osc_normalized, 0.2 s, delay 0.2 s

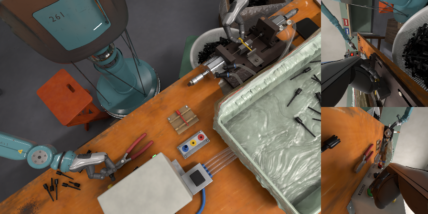R 626 -183 787, 80 5 -59, -3 100 4, 0, tips 21 44 80, 18 48 125, 6 44 74. L 429 499 773, 70 5 -72, -3 100 4, 6, tips 15 -35 124, 21 -56 125, 4 -56 125. Camera 770 47 1448, -38 5 -93, 51 84 -16

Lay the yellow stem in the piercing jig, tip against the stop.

[0.000, 0.000, 0.000, 0.000, 0.000, 0.000, 1.00, 0.000, 0.000, 0.000, 0.000, 0.000, 0.000, 0.000, 0.000, 0.000, 0.000, 0.000, 0.000, 0.000, 0.000, 0.000, 0.84, -0.002, 0.041, 0.006, 0.002, -0.030, 0.007, -0.001, -0.023, 0.005]
